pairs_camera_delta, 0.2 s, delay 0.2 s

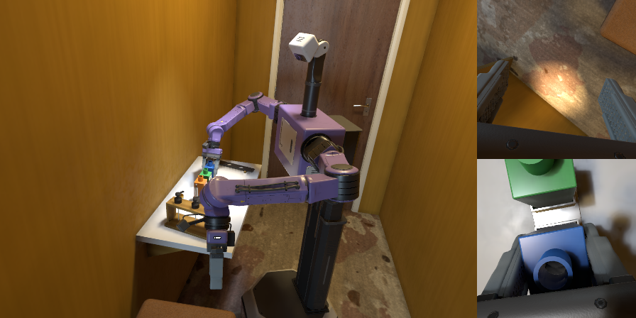R -149 64 1681, -13 99 6, -97 -14 17, 54. L -58 298 823, -2 100 -4, -10 4 99, 94. Base. Camera 879, 5 -90 -43

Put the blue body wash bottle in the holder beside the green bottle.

R: position x=+0 y=+4 z=+3 rotation rx=-0.1 ry=+0.0 rz=-0.1 grip=-10 | L: position x=+0 y=+0 z=+0 | base forward=+0 left=+0 turn_left=+0.0
